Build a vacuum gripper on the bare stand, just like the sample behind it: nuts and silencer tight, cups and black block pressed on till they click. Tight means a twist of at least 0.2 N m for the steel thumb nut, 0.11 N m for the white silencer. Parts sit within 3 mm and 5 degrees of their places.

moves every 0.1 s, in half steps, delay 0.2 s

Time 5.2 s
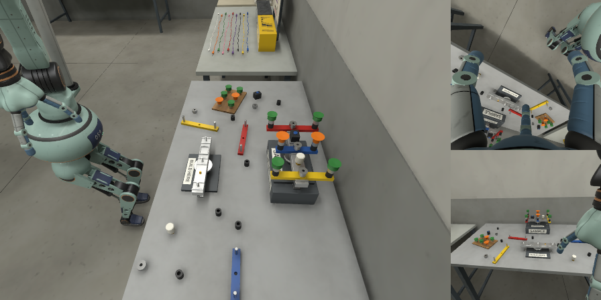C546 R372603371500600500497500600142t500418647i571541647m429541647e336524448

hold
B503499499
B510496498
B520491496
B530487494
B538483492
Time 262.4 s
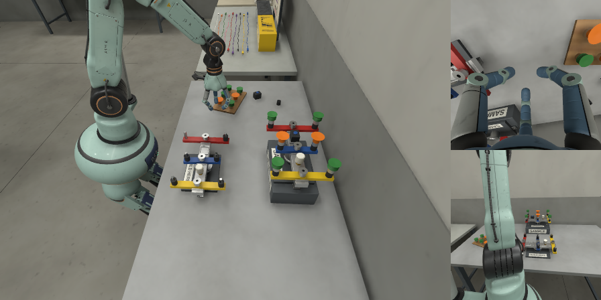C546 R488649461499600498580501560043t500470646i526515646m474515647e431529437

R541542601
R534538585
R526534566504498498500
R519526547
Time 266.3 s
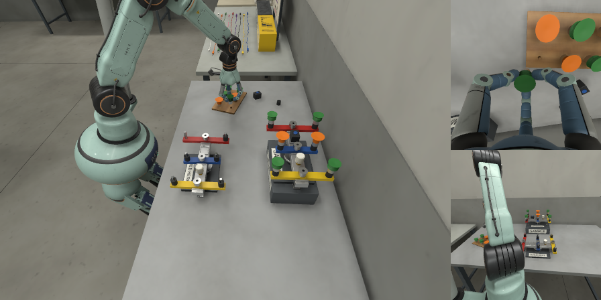C546 R499654477500600501576499565025t500479645i518510645m483511645e439533442

R491468373499488502500
R492474371497486500500
R491480373497486500500
R490486375497488500500
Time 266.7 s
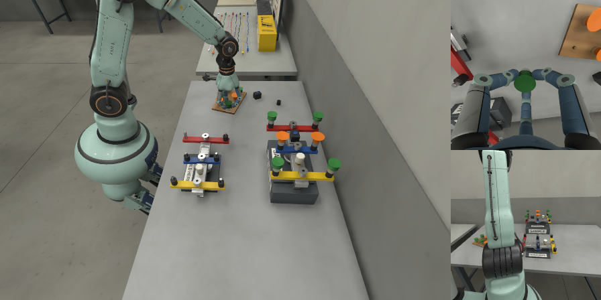C546 R497646452501600501571499571026t500478645i518510645m482511645e432528433

R493492393497490500500
R496496411497492500500i478488487m522484486
R497504438497494500500
R498508462t500520490i483489489m520481486
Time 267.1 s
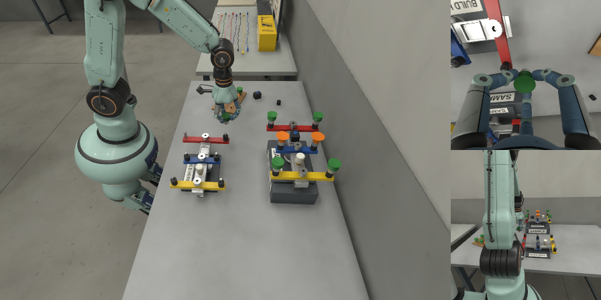C546 R495643426501600501564499577025t500478646i516510644m483513645e426526426

R498506483
R499502494i484489490m519480486
hold
hold
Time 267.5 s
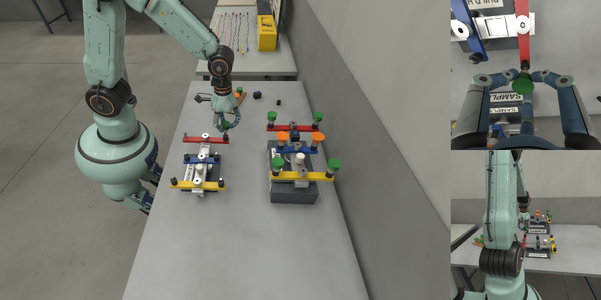C546 R494643416501600500562499579024t500477646i514510643m484513645e426526425

Ri485489491m519479486
hold
hold
Ri486489491m518479486
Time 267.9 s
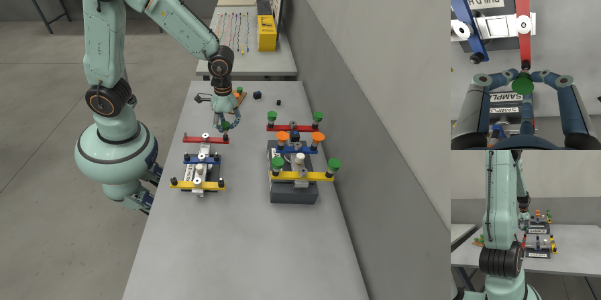C546 R494643416501600500562500579024t500477646i513510643m483512645e426526425

hold
hold
R499502502i487489492m518478486
R496504505
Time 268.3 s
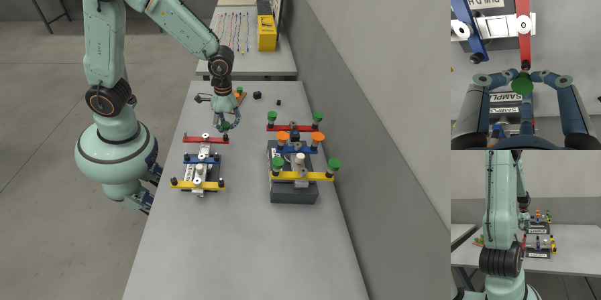C546 R494643416501600500562500579024t500476646i513509643m483512645e426526425

R495506506
R496508505i489490493
R499510502
R503510500
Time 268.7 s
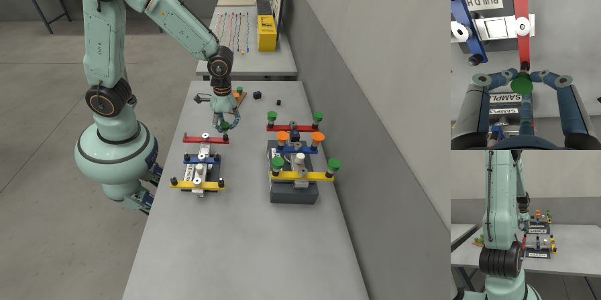C546 R494644417501600500562500579024t500476646i513509643m482511645e426526425

R501510498
R500510500t500522489i490490494
R500510500
R500512500
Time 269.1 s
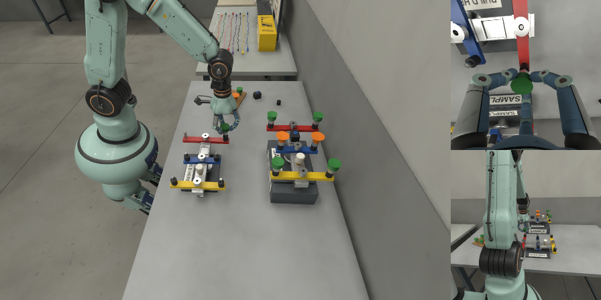C546 R494647417501600500562500579024t500476646i513509643m482511645e428527425

R498512499i491490494m518478485
R498508499
hold
hold
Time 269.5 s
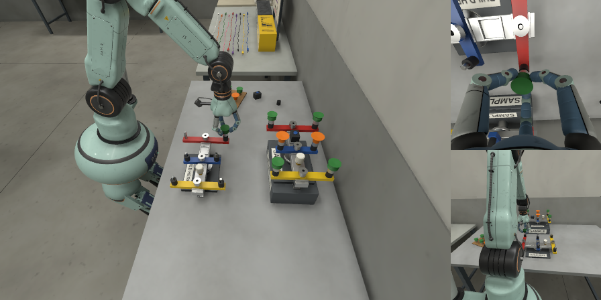C546 R494649417501600500562500579024t500476646i513509644m482511645e429527424

Rt499529484i488488492m521476482
R498502499t499531482i486487491m523474480
R498504499t499529483i486486490m524474479
R498508499t499528484
R498512499
R498514499m524473479
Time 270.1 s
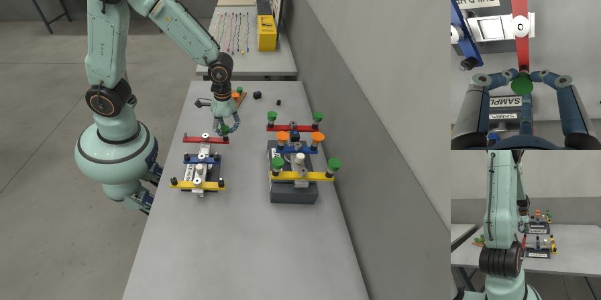C546 R494649417501600500562500579024t500477646i513509644m482511645e430527424

R498518499
R498520499t499527485i487487491
R498520499t500526487i476485482m529483480
hold
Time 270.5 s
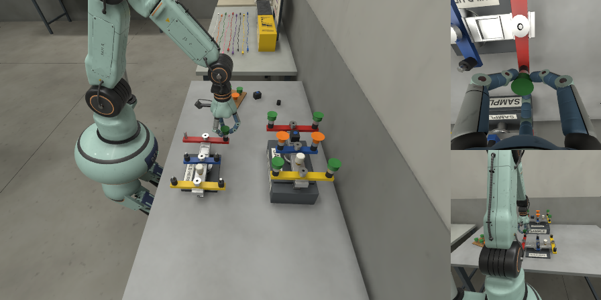C546 R494650417501600499562500579023t500477645i513509643m483511644e430528424

hold
hold
R498510499t500513495i487492493m515490493
R498502499503498503500t500499500i499500500m500499500
R498502499t500498500i501501500m499500500
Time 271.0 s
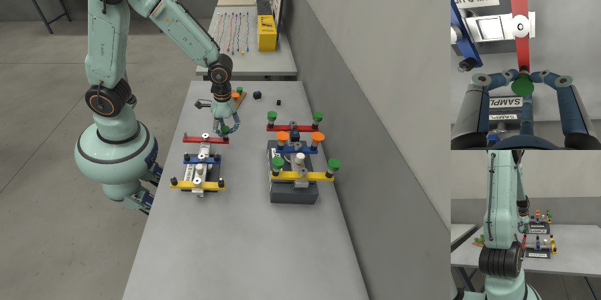C546 R494650417501600499562500579023t500477645i513509643m484513644e430528424

R498504499502500501500t500496500i503501500m497501500
R498502499
R500496500t500499500
R500480500t500501500
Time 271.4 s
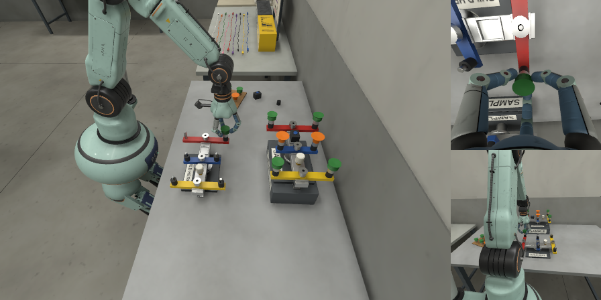C546 R494650417500600501561499579030t500474645i515512644m480515645e430528424

R500458500500500503500
R500424500
R501404508m502499499
R509440552500506500500t500499500i505502501m499500500
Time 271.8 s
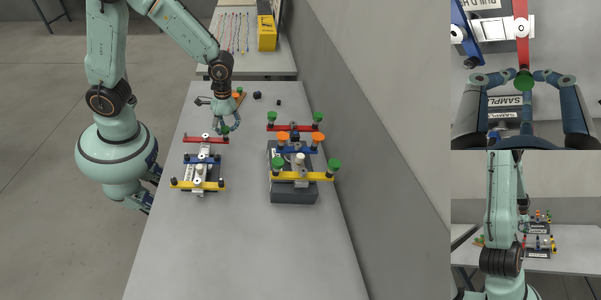C546 R494644417499600501561500579032t500474645i517512644m479515645e425526425

R521492600500512500500t500497501i507503502m497500501
R529522622502514501500t500497501i507503502m496500501
R527530624502514501500t500497501i505502501m496500501
R525536627503514500500i503501501
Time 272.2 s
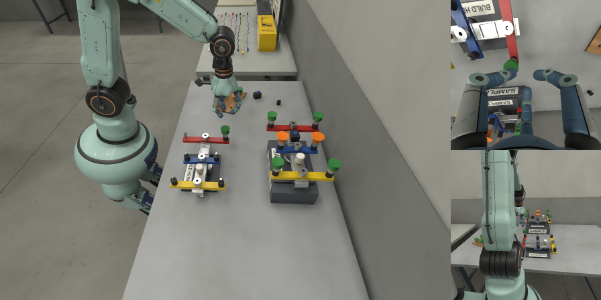C546 R496633428499600500565500576035t500473645i520513645m478515645e422525427

R524536624501514498500i502500501
R526538625501516498500
R528540627503516500500i501500500
R525540627503514500500
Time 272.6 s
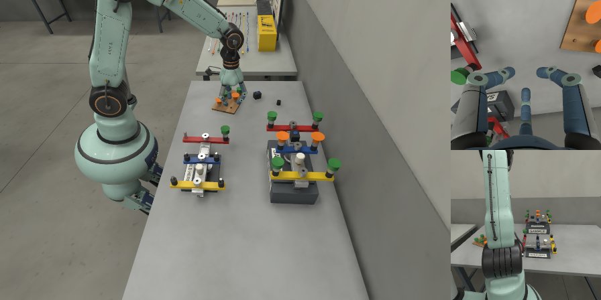C546 R502641459499600500574501568042t500470646i525515646m475515646e436531437

R525540627503514500500
R526540625503514500500
R526542623503514500500
R524542621501514498500
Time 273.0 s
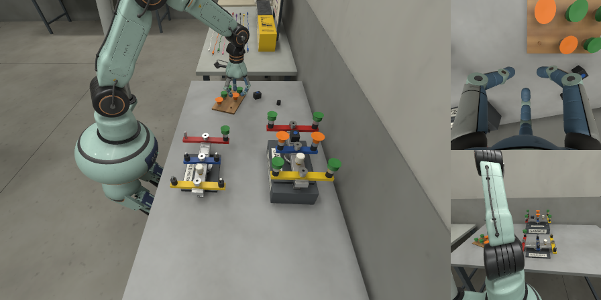C546 R508650486499600500581501559043t500470646i526515646m475515646e447541451

R522542614503514497500
R521538598504512498500
R517532577503510500500
R511526553
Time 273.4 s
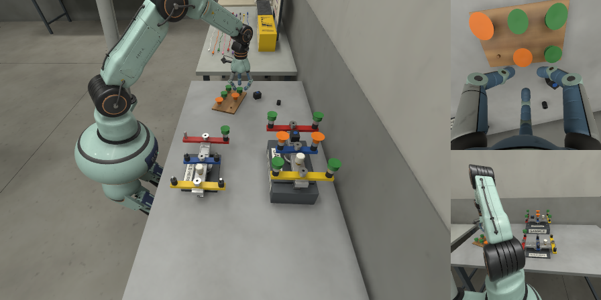C546 R513658509499600500586501551043t500470646i526515646m475515646e454552463

R506520534501502498500
R504510514501502498500
hold
R500500500
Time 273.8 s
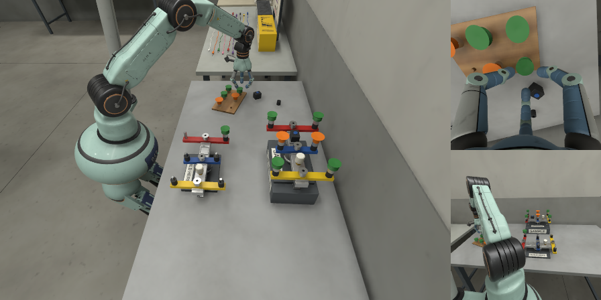C546 R516663522499600500588501547043t500470646i526515646m475515646e457561471

hold
hold
hold
hold
R487516500
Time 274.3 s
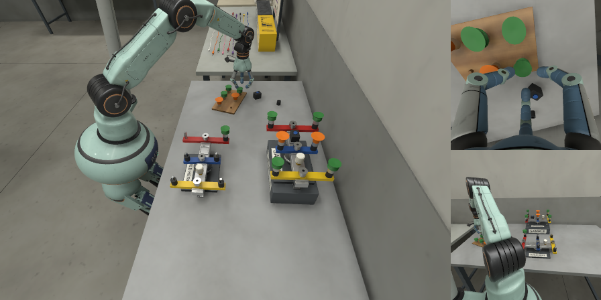C546 R516664522499600501589500546043t500470646i526515646m475515646e457561471

R479530501t500503500i497498500m502499500
R485536503498500499500t500505499i494496498m506497499
R496532502t500503500i498499500m502499500
R497520500t500506498i492495497m508496497
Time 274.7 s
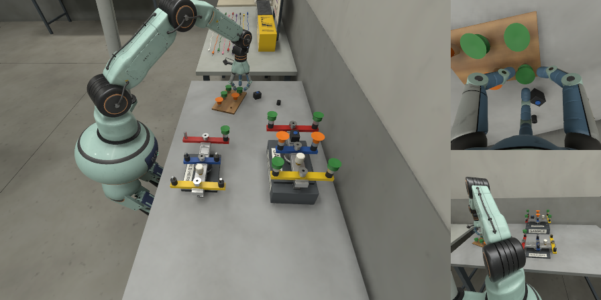C546 R513669522500600500589500546038t500473646i523513646m477514646e457562472

R498508499t500499501i501501501m499501501
R500500500t500505499i494496498m506496498
Rt500501500i499500500m501499500
Rt500509496i488493495m512493495
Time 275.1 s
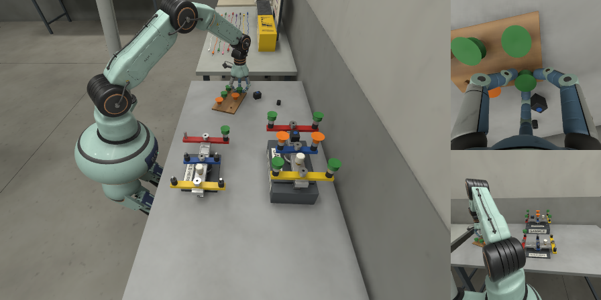C546 R513671522500600500589500546031t500476646i520512645m480512645e458563472

Rt500516493i479488489m520488489
Rt500519491i477487486m523487486
Ri478488487m522488487
hold
